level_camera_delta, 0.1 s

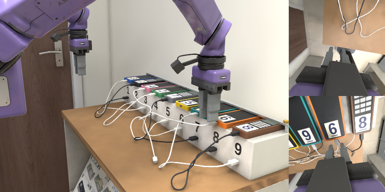R 164 254 714, 1 100 1, 42 0 -91, 23. L -242 215 1098, 0 100 0, 47 0 -88, 26. Base. Camera 387, 0 27 96, 100 0 0

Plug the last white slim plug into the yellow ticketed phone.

R474490500500529501500 L499500500500500500500 B500500500
